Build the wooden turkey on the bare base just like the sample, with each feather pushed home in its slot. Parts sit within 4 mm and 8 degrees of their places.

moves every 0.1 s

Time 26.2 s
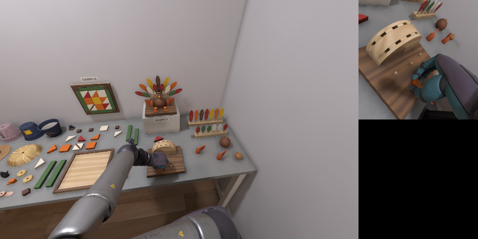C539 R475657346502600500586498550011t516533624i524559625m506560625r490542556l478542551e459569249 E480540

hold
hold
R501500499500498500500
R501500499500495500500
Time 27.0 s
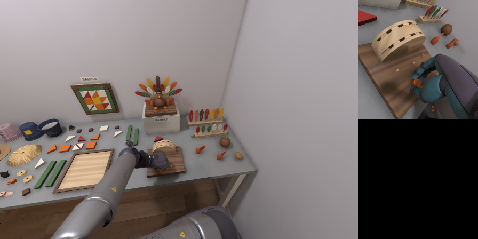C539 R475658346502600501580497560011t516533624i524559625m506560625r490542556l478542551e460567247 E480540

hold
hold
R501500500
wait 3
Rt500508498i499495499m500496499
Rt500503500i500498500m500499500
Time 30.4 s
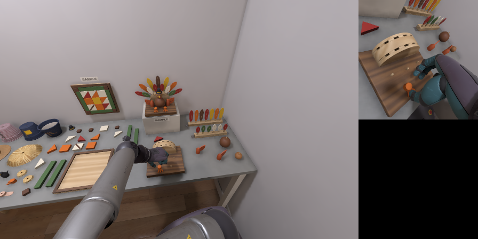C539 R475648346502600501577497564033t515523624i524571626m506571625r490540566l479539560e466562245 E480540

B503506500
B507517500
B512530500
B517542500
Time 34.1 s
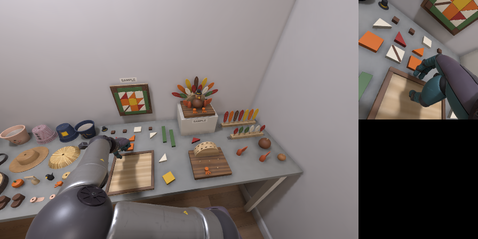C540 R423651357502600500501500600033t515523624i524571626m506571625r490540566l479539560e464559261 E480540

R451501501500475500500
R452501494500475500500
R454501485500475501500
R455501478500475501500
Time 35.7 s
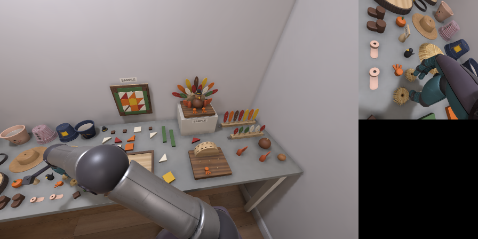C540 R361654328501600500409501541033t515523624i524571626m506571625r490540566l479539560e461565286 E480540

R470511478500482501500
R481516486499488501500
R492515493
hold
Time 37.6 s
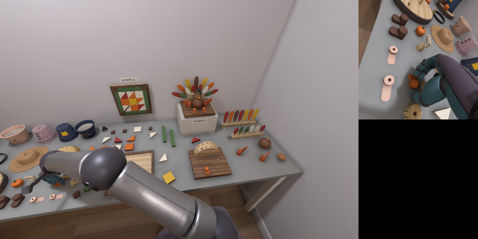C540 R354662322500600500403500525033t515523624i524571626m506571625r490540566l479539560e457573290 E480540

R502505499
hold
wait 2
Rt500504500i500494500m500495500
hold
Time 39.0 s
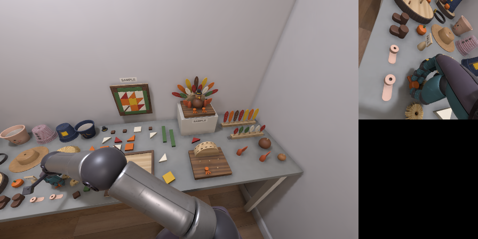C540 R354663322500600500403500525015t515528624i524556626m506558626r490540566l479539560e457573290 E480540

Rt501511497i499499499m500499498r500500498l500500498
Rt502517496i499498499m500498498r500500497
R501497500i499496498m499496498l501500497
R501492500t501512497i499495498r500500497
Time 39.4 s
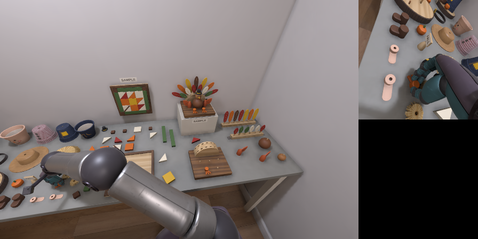C540 R354663322500600500403500525012t515531624i524557626m506559625r490540563l479539557e457573290 E480540

R501485500i499493498m500495498r500500497l501501497
R501478500
R501474499r500500497l500500498
R501473499l500500498
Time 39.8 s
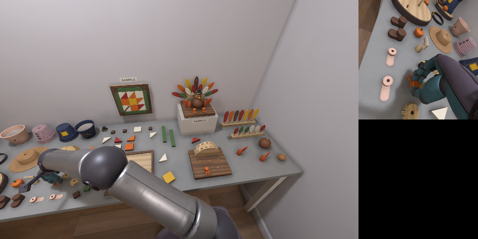C540 R354658322500600500403500525012t515531624i525557626m507559625r490540560l479540554e458571289 E480540

R501476499r500501497l500500498
R501484499
Rl500501498
Rt502511497r499501499
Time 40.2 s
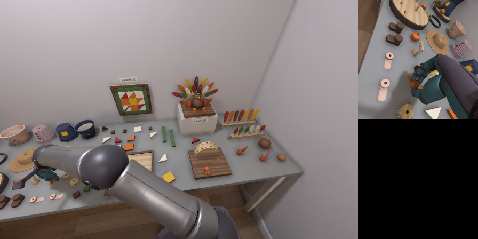C540 R354652322500600500403500525012t515531624i525557626m507559625r490541557l479540552e459569289 E480540

R501498500
hold
R503499500r500501499l500501500
R513499502500498500500
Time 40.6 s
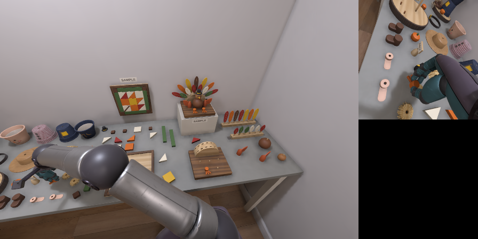C540 R354652322500600500403500525012t515531624i525557626m507559625r490542557l478541551e459569289 E480540

R525499504500496500500
R544499508500492500500
R559500510500489500500
R569500511499487500500
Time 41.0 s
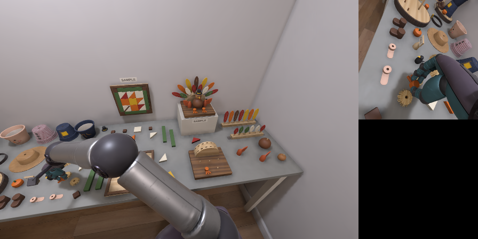C540 R362652324500600500402500520012t515531624i525557626m507559625r490543556l478542551e467562294 E480540

R573500511499486500500
R574500511499486500500
R574500512499486500500
R574500512499486500500
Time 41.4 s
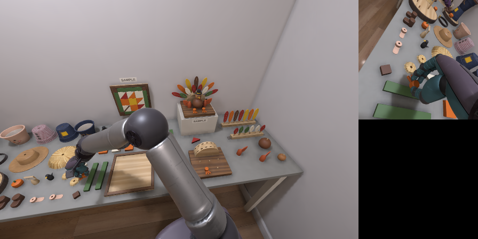C540 R388653328500600500400500503012t515531624i525557626m507559625r490543556l478542551e485553305 E480540

R574500512499486500500
R575500512499486500500
R575500512499486500500e557491519
R575500513499486500500e555492514
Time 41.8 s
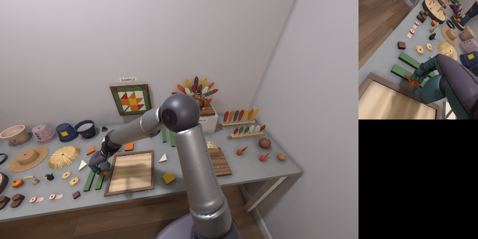C540 R411653332500600499401500488012t515531624i525557626m507559625r490543556l478542551e505549314 E480540

R574500513499486500500
R574500513499486500500
R574500512499486500500
R575501512499486500500
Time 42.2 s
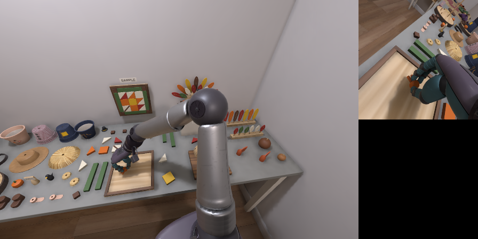C540 R435653336500600498404499473012t515531624i525557626m507559625r490543556l478542551e522547316 E480540

R575501512499486500500
R574501513499486500500
R574500513499486500500
R574501513499486500500
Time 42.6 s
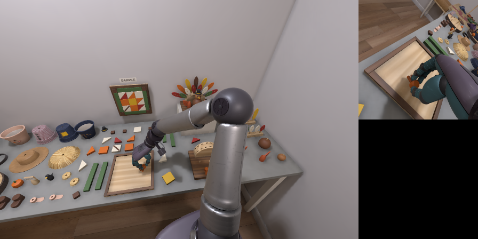C540 R458654341499600498409499458012t515531624i525557626m507559625r490543556l478542551e536547315 E480540

R574501513499486500500
R575501513499486500500e527501493
R574501513499486500500e525502494
R571503512499486499500
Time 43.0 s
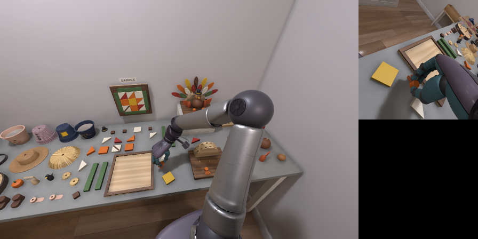C540 R478654344499600497416498446012t515531624i525557626m507559625r490543556l478542551e546547313 E480540

R565506511499488499500
R548513508499491499500
R530518505
R514516502
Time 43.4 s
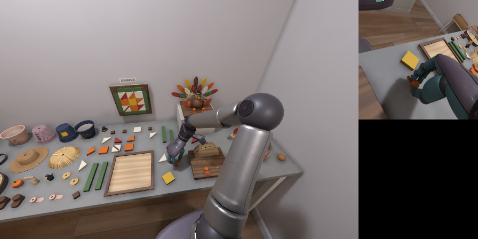C540 R498657348500600496423497436012t515531624i525557626m507559625r490543556l478542551e552549314 E480540

hold
hold
R501501499
Rt503510497i498493497
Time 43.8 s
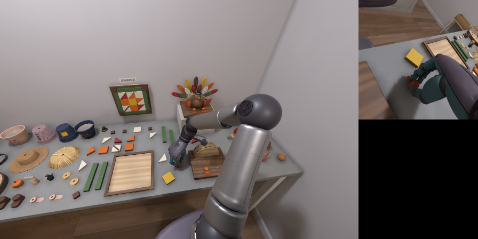C540 R500660348500600496424497435012t515531624i525557626m507559625r490543556l478542551e552551315 E480540

hold
hold
hold
R499500499
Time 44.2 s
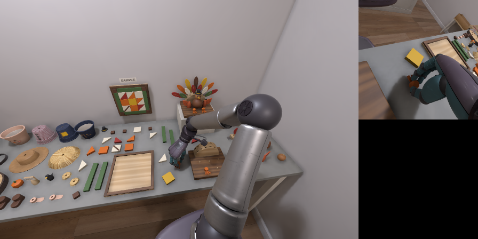C540 R500660348500600496424497435012t516531624i524557625m507558625r490543556l478542551e552551315 E480540

hold
hold
hold
hold
R500504499500499500500
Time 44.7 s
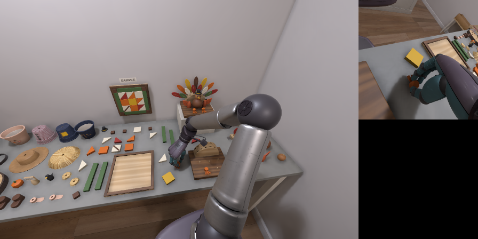C540 R500660348500600496424497435012t516531624i524557625m507558625r490543556l478542551e552551315 E480540

R500509499t501511497
R501511499
R501509499
R501506499
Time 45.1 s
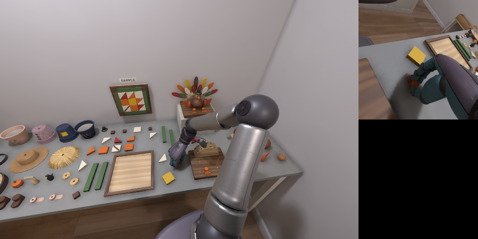C540 R500663348500600496424497435012t515531624i524556625m507558625r490543556l478542551e553552317 E480540

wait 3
R500500500t500506499i499497499m500498499
Rt500499500i500499500m500499500
Rt500498500i500502500m500502500
Rt500496500i500504500m500504500
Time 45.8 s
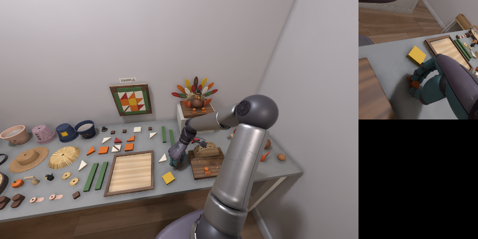C540 R500664348500600496424497435015t515528624i524557625m507559625r490543556l478542551e553553318 E480540

Rt500492500i500513500m500511500r500499502l500499501
Ri500514500m500511500r500499504l500500503
Rt500498500i500514500m500507500l500499503
Ri499509499r500499506l501498506
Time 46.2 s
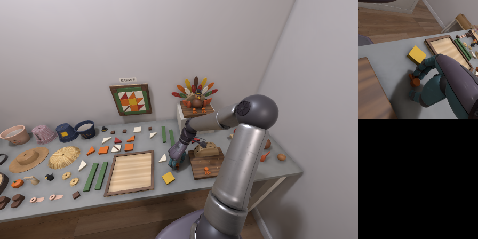C540 R500664348500600496424497435034t515522624i524573625m507570625r490542560l478541554e553553318 E480540

R500499499t500502500i499501500
Ri500497500r500499505l500500503
R500494499i500496501r500500502l500500502
R500486499r500500502
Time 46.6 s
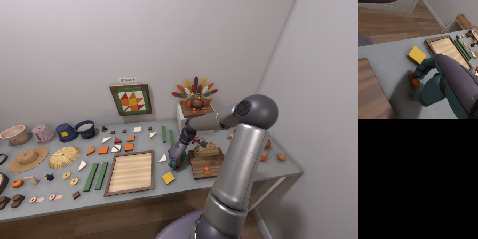C540 R500663348500600496424497435032t515524624i524571625m507570625r490540565l478539559e553552317 E480540

R504477499500502500500t500502500i500501500
R510470498501505500500t500507499i500499500m500497500r500500499l501500499
R519470495501511500500t500502500i500498500m500499500r500499500l501500500
R528477491501517500500t500505499i500495499m500498499r500500499l501500499
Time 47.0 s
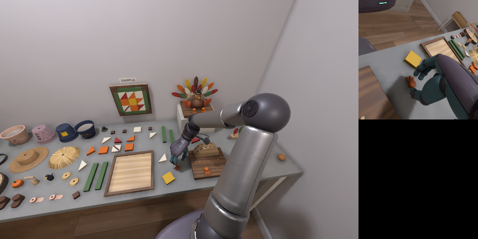C540 R503654347500600497420498440027t515528624i523570625m507568625r490540566l479539559e553547310 E480540

R536486488501522499500t500497501i500499500m500501501r500500501l500500501
R540491488501525499500m500501501
R542493487501526499500
R542493487501526500500t500498500
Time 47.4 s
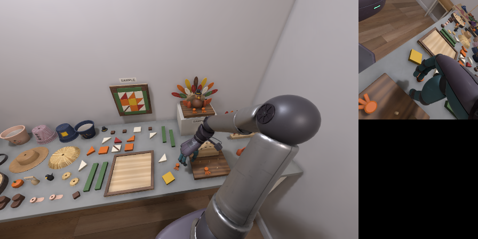C540 R514651344500600498408499460029t515525625i524569625m507569626r490540566l479539560e554541297 E480540

R542493487501525500500
R542493487502525500500
R541494487501525499500
R541496487501525499500
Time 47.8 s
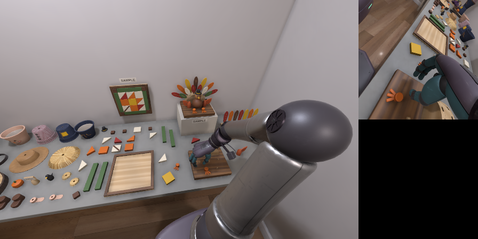C540 R529649340500600499400500491030t515524624i524569625m507569626r490540566l479539560e552537285 E480540

R535501489501521499500
R525510492501515500500
R513514495
R506512498500504500500
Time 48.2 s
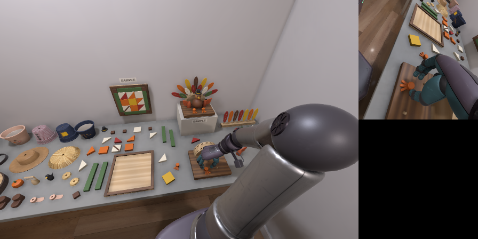C540 R536652338500600500400500507030t515524624i524569625m507569626r490540566l479539560e551536281 E480540

R502506499
hold
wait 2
R500503499
R500507499
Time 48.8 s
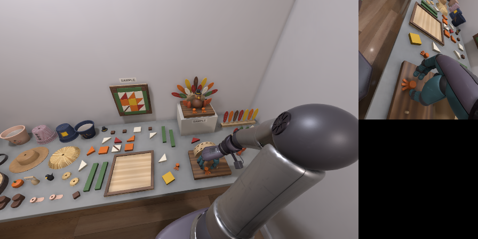C540 R537653338500600500400500508030t515524624i524569625m507569626r490540566l479539560e552536282 E480540

R500510499
R500511500
R500511500
R500511500
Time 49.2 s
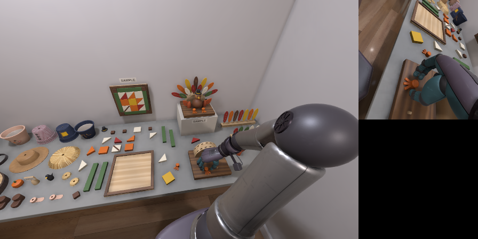C540 R537656338500600500400500508030t515524624i524569625m507569626r490540566l479539560e555537284 E480540

hold
R500504499
hold
hold
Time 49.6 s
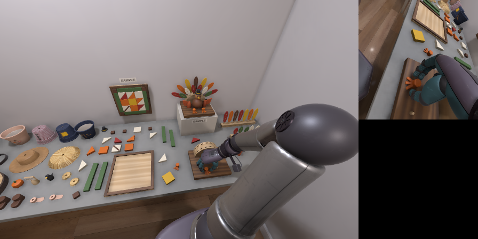C540 R537658337500600500400500508030t515524624i524569625m507569626r490540566l479539560e556538285 E480540

Rt500505500i500495500m500494500
hold
Rt500505500i500495500m500494500
Rt500505500i500495500m500494500
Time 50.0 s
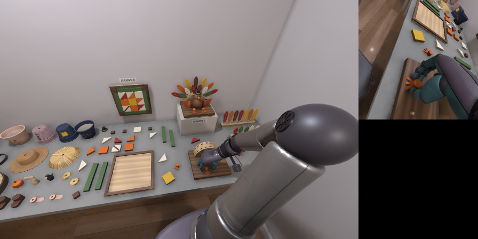C540 R537658337500600500400500508019t515529624i524564625m507563626r490540566l479539560e556538285 E480540

Rt500504500i500495500m500494500
R500500500t500504500i500495500m500499499
Rt500499500i500495500
Rt500499500i500495500
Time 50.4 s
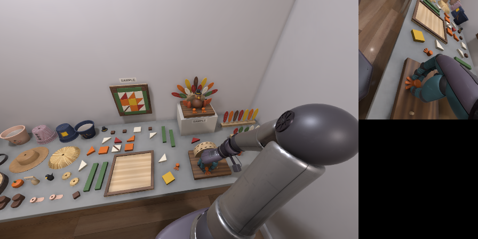C540 R537658338500600500400500508014t515531625i524559626m507562626r490540566l479539560e556538285 E480540

Rt500503499i500499499m499497499
Rt501508498i499497498m499495499r500500499l500500499
Rt501513497i499495498m499494498r500500497l501500497
Rt501513496i499494498m500493497
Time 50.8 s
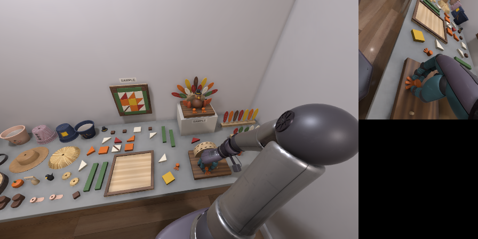C540 R537658338500600500400500508011t515533624i524558625m506561625r490540564l479539558e556538285 E480540

Rr500500497l501501497
Rr500500497l501500498
Rr500500497l500500498
Rr500500497l500500498
hold
